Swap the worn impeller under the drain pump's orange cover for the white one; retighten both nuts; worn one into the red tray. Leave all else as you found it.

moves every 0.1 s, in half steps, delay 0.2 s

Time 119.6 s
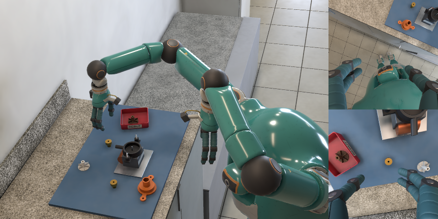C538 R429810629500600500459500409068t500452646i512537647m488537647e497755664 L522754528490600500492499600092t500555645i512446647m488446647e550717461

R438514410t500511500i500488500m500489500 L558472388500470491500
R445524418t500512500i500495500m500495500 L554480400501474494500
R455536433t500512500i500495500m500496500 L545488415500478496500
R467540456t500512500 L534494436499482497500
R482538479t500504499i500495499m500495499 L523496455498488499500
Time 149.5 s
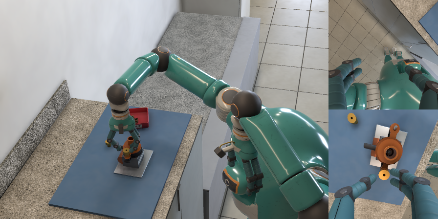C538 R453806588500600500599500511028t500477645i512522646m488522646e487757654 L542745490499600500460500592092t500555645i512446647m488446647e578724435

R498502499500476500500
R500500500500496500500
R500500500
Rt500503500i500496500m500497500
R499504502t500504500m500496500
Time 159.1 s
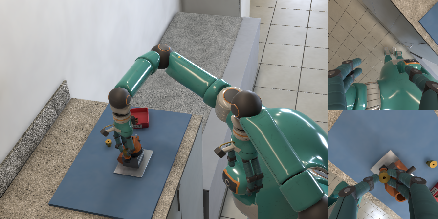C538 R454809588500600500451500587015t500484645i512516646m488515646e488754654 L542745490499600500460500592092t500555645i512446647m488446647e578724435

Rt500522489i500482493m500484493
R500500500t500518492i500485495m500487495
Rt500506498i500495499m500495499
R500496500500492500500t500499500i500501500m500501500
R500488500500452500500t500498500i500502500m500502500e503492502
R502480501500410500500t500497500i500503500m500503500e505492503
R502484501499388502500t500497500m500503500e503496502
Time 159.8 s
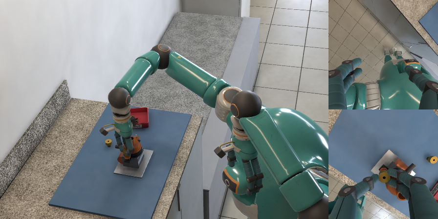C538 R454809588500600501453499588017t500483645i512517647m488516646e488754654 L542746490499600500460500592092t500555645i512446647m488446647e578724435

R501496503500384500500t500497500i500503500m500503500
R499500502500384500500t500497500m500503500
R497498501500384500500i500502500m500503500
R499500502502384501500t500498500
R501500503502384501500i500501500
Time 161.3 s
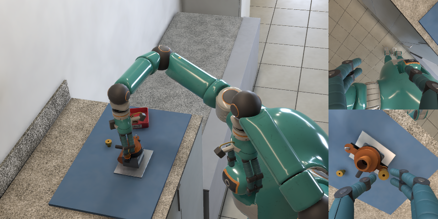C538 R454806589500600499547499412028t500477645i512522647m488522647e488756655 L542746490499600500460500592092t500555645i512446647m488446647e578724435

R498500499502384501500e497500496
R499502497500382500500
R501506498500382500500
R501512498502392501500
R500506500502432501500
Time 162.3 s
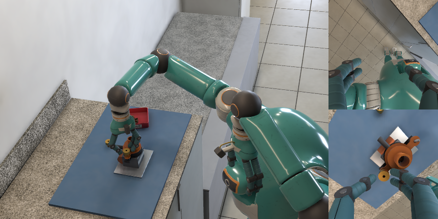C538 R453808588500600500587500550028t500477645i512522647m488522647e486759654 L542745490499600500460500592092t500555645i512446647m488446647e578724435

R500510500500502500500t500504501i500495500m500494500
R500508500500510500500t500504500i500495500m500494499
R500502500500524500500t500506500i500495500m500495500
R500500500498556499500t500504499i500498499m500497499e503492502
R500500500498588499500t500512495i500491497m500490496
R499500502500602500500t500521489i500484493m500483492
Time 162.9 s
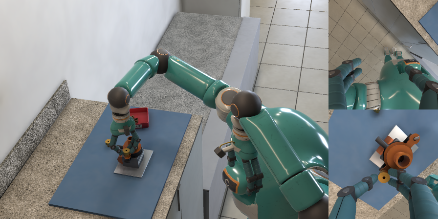C538 R453809588500600500589500545020t500480646i512518647m488517647e486759655 L542745490499600500460500592092t500555645i512446647m488446647e578724435

R499500502500604500500t500522489i500483493m500483493
R500500500500604500500t500522490i500482493m500482493
R502498501500604500500t500523489i500481492m500481492e503492502
R502498501498604499500m500481492
R502500501498606499500
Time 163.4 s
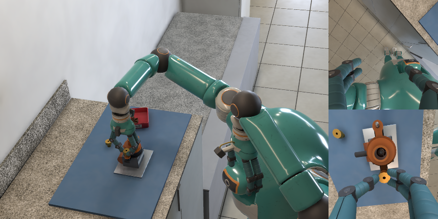C538 R453809589500600500590500456014t500484644i512516646m488515646e487758655 L542745490499600500460500592092t500555645i512446647m488446647e578724435

R502500501500606500500
R502500501500604500500
R501500498500604500500t500522489i500483493m500482492e503488499
R501500498500606500500
R501500498500606500500
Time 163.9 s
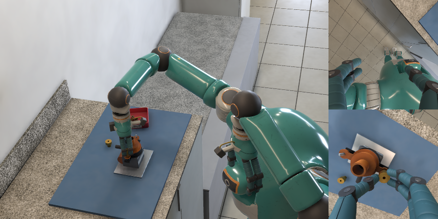C538 R454809589500600500514500401014t500484645i512515646m488514646e487757655 L542745490499600500460500592092t500555645i512446647m488446647e578724435

R501500498498604499500
R501500498498604499500
R501500498500604500500
R501500498500604500500
R499500497500606500500
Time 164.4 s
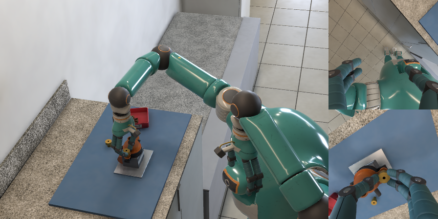C538 R454809589500600500426500433014t500484645i512515646m488514646e488756655 L542745490499600500460500592092t500555645i512446647m488446647e578724435

R499500497500606500500e501490498
R499500497500604500500 Le506496501
R499500497497604501500
R498500499497606501500
R498500499498606499500
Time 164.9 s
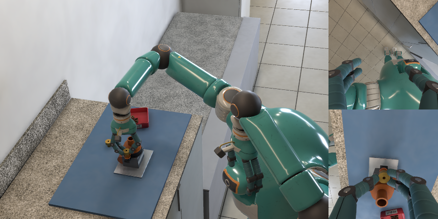C538 R454809588500600501403500524014t500484644i512515646m488514646e488754655 L542746490500600500460500592092t500555645i512446647m488446647e579724435

R498500499500598500500
R498500499500560500500
R498500499500522500500
hold
hold
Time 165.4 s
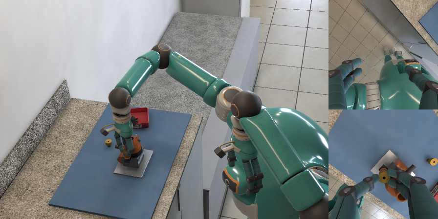C538 R454809588500600500453500588014t500484644i512515646m488514646e488754655 L542746490499600500460500592092t500555645i512446647m488446647e579723435

Rt500517493i500487495m500486495
R500496500500492500500t500506498i500495499m500495499
R500488500500454500500t500499500i500501500m500501500
R500480500500414500500t500498500i500502500m500502500
R500482500500396500500t500497499i500503499m500503499
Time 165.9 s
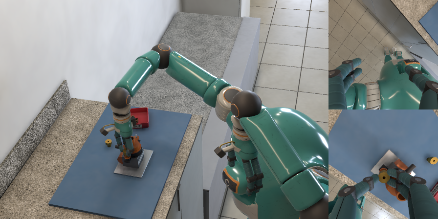C538 R454809588500600500449500586016t500483645i512516646m488515646e488754654 L542746490499600500460500592092t500555645i512446647m488446647e579723435

R502494501500392500500t500496500i500504500m500505500
R501500503502390501500t500496500i500504500m500505500e502496501
R501500503502390501500t500497501i500503501
R502500501502392501500
R501500503500392500500m500502500
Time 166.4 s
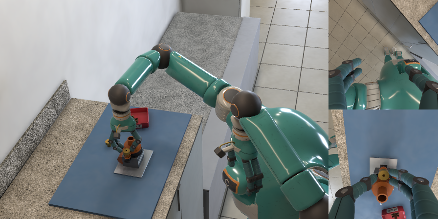C538 R454806588500600500400500507025t500478645i512520646m488520646e488754655 L542746490499600500460500592092t500555645i512446647m488446647e579723435

R499500502500390500500i500501500
R499500502502390501500
R497500501502392501500
R497502501503392499500e498502499
R498500499500390500500
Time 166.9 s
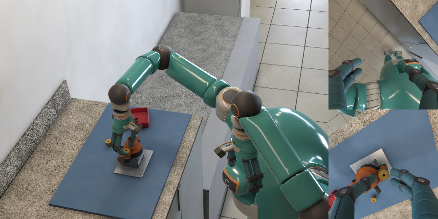C538 R454806589499600500442500419028t500477645i512522647m488523646e488755655 L542745490499600500460500592092t500555645i512446647m488446647e579723435

R500500500500390500500
R500508500502392501500
R498510499502400501500
R498506499500436500500e497500496
R500502500500476500500
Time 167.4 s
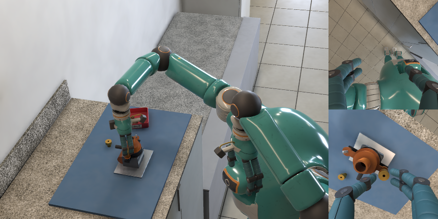C538 R454807589500600500537500407029t500477645i512522647m488523646e487757655 L542746490499600500460500592092t500555645i512446647m488446647e579723435

hold
hold
R497504501t500504500i500496500m500497500
R497508501500502500500t500505500i500495500m500496500
R499508502500510500500t500505500i500495500
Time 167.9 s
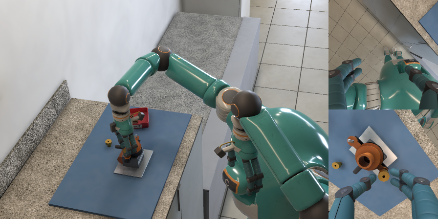C538 R453808589500600500554500416028t500477645i512522647m488523646e487757655 L542745490499600500460500592092t500555645i512446647m488446647e579723435

R500504500500524500500t500505500i500495500m500496500
R500500500500556500500i500501500m500496500
R500500500500588500500t500500499i500501500m500496501
R502502501498602499500t500506498i500495498m500497499
R503502499498606499500t500517493i500484495m500489496e503494502
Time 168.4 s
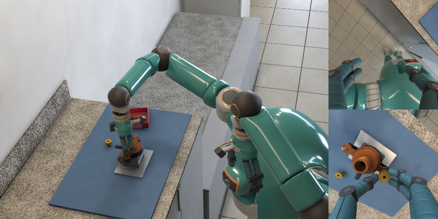C538 R453809589500600500527500404019t500482646i512519647m488518646e487757655 L542745490499600500460500592092t500555645i512446647m488446647e579723435

R503500499500606500500t500522491i500483494m500486494
R504500497500606500500t500521490
R502500497498606499500t500521489i500483493m500487494
R502500497498606499500t500522489i500482493m500486494e501492498
R500500496500606500500
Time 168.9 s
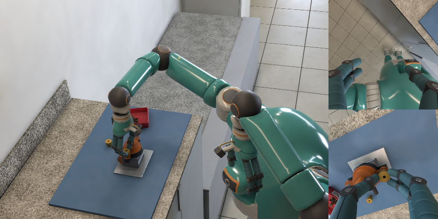C538 R454809589500600500434500424015t500484645i512517646m488515646e488756655 L542745490499600500460500592092t500555645i512446647m488446647e579723435

R500498496500606500500t500521490m500487495
R498500495497606501500
R498500495497606501500
R496500495499606502500
R496500495500606500500e499494497
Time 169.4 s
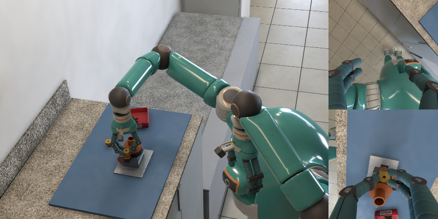C538 R454809589500600500401500513015t500484645i512517646m488515646e488755655 L542745490499600500460500592092t500555645i512446647m488446647e579723435

R495500497500606500500
R493500496497600501500
R494500499499564502500
R494500499500524500500
hold
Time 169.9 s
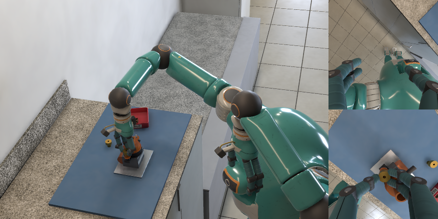C538 R454809588500600500451500587015t500484645i512517646m488515646e488754655 L542745490499600500460500592092t500555645i512446647m488446647e579723435

hold
R495498502t500510496i500491497m500494498
R495496502t500501500i500499500m500499500
Rt500499500i500502500m500502500
R496492500t500498500i500503500m500503500
R496480500t500498499i500504500m500504500
R497468501499496502500t500494499i500506500m500506500
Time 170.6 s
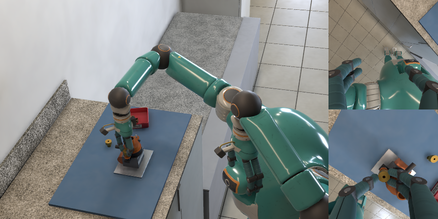C538 R454809588501600500455500589018t500482646i512518647m488516646e488754655 L542745490499600500460500592092t500555645i512446647m488446647e579723435

R493466512500478500500i500504500m500506500
R485472526500456500500
R474484543500428500500i500501500e514492515
R466496557502406501500
R462504564502398501500
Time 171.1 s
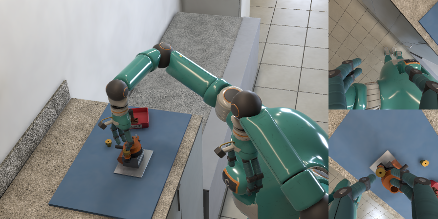C538 R452802591500600500441500581031t500475645i512524647m488523646e489753655 L542745490499600500460500592092t500555645i512446647m488446647e579723435

R462508564502396501500t500500501
R463510562500394500500
R464516560502394501500
R464522560502394501500
R463526557502394501500
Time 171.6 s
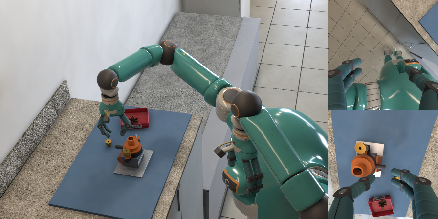C538 R442803607500600500400500502032t500475646i512524647m488524646e493754660 L542745490499600500460500592092t500555645i512446647m488446647e579723435

R467534555502394501500
R470542550502396501500
R476550539500400500500e502508505
R483552527500406500500e498508503
R491544516502426501500e499508502
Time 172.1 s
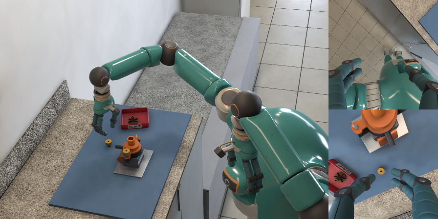C538 R433811622500600500442500418032t500475646i512524647m488524646e495757663 L542745490499600500460500592092t500555645i512446647m488446647e579723435

R497536505502448501500e497506501
R497516501501472503500
hold
hold
hold
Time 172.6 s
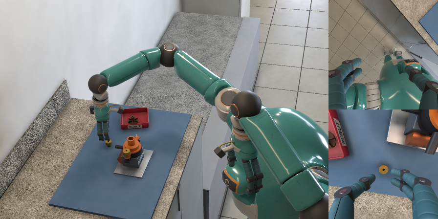C538 R430821626500600500498500400032t500475646i512524647m488524646e495758663 L542745490499600500460500592092t500555645i512446647m488446647e579723435

R503514499
R507528499
R507532499
R503528499
R500524500
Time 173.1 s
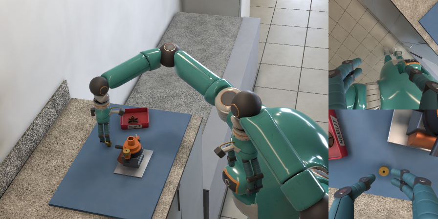C538 R431824626499600500498500400032t500475646i512524647m488524646e495759664 L542746490499600500460500592092t500555645i512446647m488446647e579723435

R500520500
R500512500
hold
hold
Rt500505500i500496500m500497501
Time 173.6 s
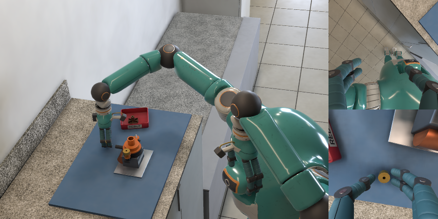C538 R431830626500600500498500400032t500475646i512524647m488524646e495760664 L542746490499600500460500592092t500555645i512446647m488446647e579723435

Rt500506500i500495500m500491501
Rt500506500i500495500m500494501
Rt500506500i500495500m500494500
Ri500495500m500496500
Rt500504498i500498499m500496498
Rt500510495i500494497m500491496
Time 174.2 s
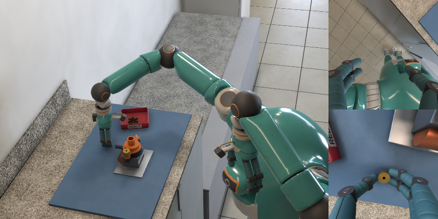C538 R431830626499600500498500400021t500481646i512520647m488518647e495760664 L542745490499600500460500592092t500555645i512446647m488446647e579723435

Rt500514493i500491496m500488495
R500498500500498500500t500513495
R500482500500490500500t500515493i500489496m500486495
R501462498500476500500t500516493i500488496m500485494
R509442496501444498500
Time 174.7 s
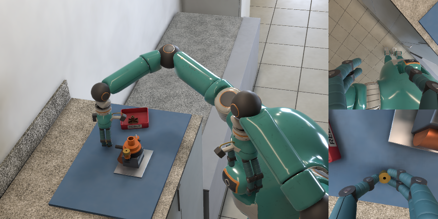C538 R431830626500600500499500400015t500484644i512517646m488516646e495760664 L542745490499600500460500592092t500555645i512446647m488446647e579723435

R517430494501410498500t500517493i500487496m500484494
R527428488500394500500t500519492i500486495
R538432482500390500500
R547440478500390500500t500518492i500487495
R554448473500390500500t500516493i500488495
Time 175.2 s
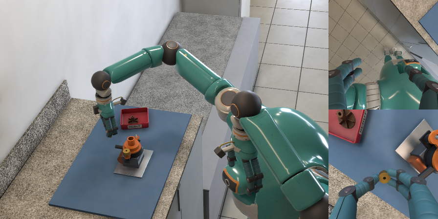C538 R435815624500600500556500417014t500485645i512516646m488516646e498757665 L542745490499600500460500592092t500555645i512446647m488446647e579723435

R561458473503388499500
R565464470503390499500t500515494i500489496m500486495
R565472470500394500500
R562480471498402499500
R548490476501422498500t500514494i500490496
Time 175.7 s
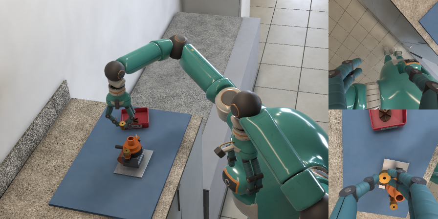C538 R450802617500600501600500505014t500485645i512516646m488516646e504753668 L542746490499600500460500592092t500555645i512446647m488446647e579723435

R531498485501446498500
R516502493498472499500m500487495
Rt500513494
R500500500
hold
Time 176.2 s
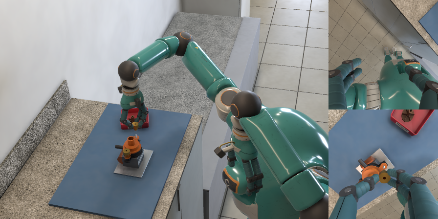C538 R461799612500600500578500563014t500484645i512516646m488516646e507751670 L542746490499600500460500592092t500555645i512446647m488446647e579723435

R498502499500500500500
R497514501500490500500t500515494
R495528504500482500500
R495530504500486500500m500486494
R497524501500494500500t500513495i500491497m500488495
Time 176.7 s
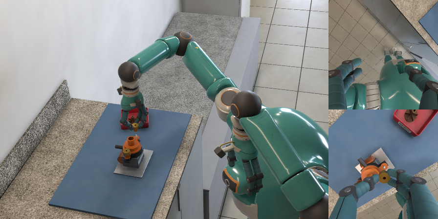C538 R461801612500600500574500567014t500484645i512516646m488515646e508751670 L542745490499600500460500592092t500555645i512446647m488446647e579723435

R500520500t500510496i500494498m500490496
R500520500
R500518500
R500516500i500493498
hold
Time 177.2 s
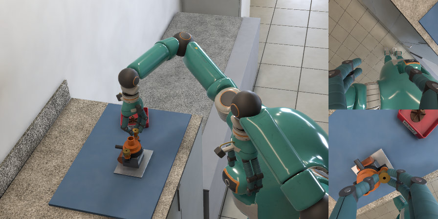C538 R460808613500600500571500570015t500484645i512516646m488516646e508752671 L542745490499600500460500592092t500555645i512446647m488446647e579723435

hold
Rt500513495i500491497m500489496
Rt500515493i500490496m500487495
R500502500500506500500t500517493i500488496m500486495
R500502500500542500500i500489496
R499502502500582500500m500485495
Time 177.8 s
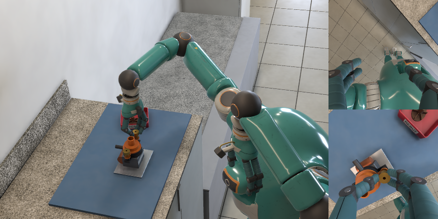C538 R461809613500600500572500570014t500484645i512516646m488515646e508752671 L542746490499600500460500592092t500555645i512446647m488446647e579723435

R499502502500602500500
R499502502500606500500
R501502503498608499500
R502502501498608499500
R502502501500608500500t500515494i500490497m500487495
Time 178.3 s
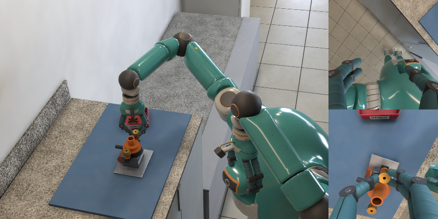C538 R460809613500600500600500499014t500484645i512516646m488515646e508752671 L542746490499600500460500592092t500555645i512446647m488446647e579723435

R502502501500606500500
R502502501498606499500i500491497
R502504501498606499500t500514494m500488495
R500504500500608500500
R501502498500608500500i500492497
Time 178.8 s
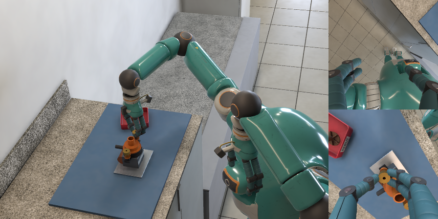C538 R461809614500600500555500416014t500484645i512516646m488515646e509752671 L542745490499600500460500592092t500555645i512446647m488446647e579723435

R501502498498606499500
R500504500498606499500
R501504498501608498500
R501502498500608500500
R499504497498606499500
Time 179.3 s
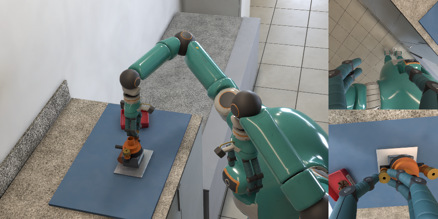C538 R461809614500600500461500408014t500484645i512516646m488515646e509751671 L542746490499600500460500592092t500555645i512446647m488446647e579723435

R499504497498606499500
R499502497501606498500m500488496
R499502497500606500500t500516493i500490496m500487495
R498504499498606499500m500486495
R498504499498606499500
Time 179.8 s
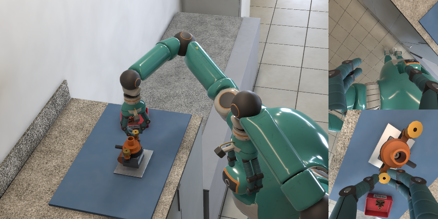C538 R461809613500600500402500481014t500484645i512515645m488515646e509752671 L542746490499600500460500592092t500555645i512446647m488446647e579723435

R498502499500606500500
R498502499500606500500
R498504499498606499500
R498504499498606499500
R497502501500606500500
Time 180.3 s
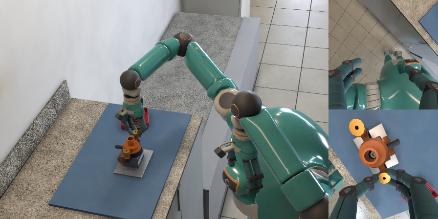C538 R461809613500600500430500571014t500484645i512515645m488515646e508752671 L542746490499600500460500592092t500555645i512446647m488446647e579723435

R497502501500600500500
R497504501500564500500
hold
hold
hold
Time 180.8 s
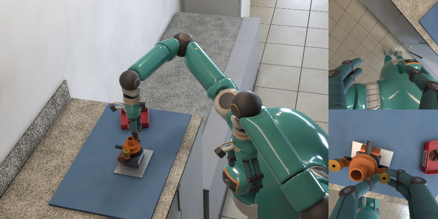C538 R461809613500600500498500600014t500484645i512515645m488515646e508752671 L542745490499600500460500592092t500555645i512446647m488446647e579723435

R500502500t500508497i500495499m500493498
R500498500500492500500t500499500i500499500m500499500
R500488500500452500500t500498500i500501500m500501500
R500478500500410500500t500498500i500502500m500503500
R502478501500392500500t500497500i500503500m500504500
R502490501502388501500t500497500i500503500
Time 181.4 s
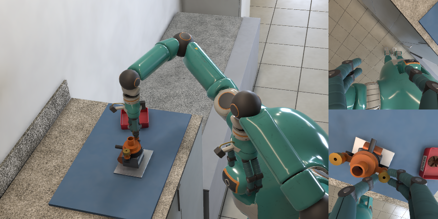C538 R461808613500600500476500597018t500482645i512517646m488517647e508752671 L542746490499600500460500592092t500555645i512446647m488446647e579723435

R501500503502386501500t500496500i500503500m500504500
R499502502502386501500i500503500
R499500502501386498500t500498500
R502500501501386498500
R502502501502388501500
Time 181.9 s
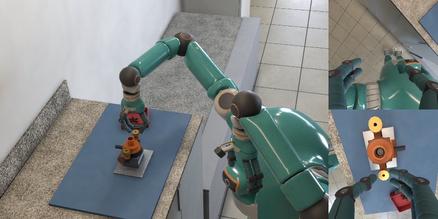C538 R461806613499600500404499527027t500477645i512521646m488522646e508752671 L542745490499600500460500592092t500555645i512446647m488446647e579723435

R499500502502388501500
R499500502500386500500
R499500502500386500500
R499500502502386501500
R497500501502386501500
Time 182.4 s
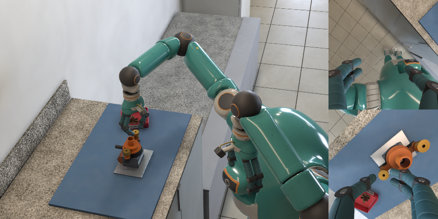C538 R461806613500600500429500430028t500477645i512522646m488522646e508752671 L542745490499600500460500592092t500555645i512446647m488446647e579723435

R498502499500386500500
R498500499500386500500
R500500500502388501500
R500500500502388501500
R498500499503386499500
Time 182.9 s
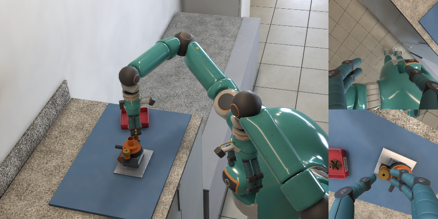C538 R461806613500600499526499403028t500477645i512522646m488522646e509752671 L542745490499600500460500592092t500555645i512446647m488446647e579723435

R498500499503386499500
R498500499500386500500
R498500499500386500500
R501500498500388500500
R501502498500388500500
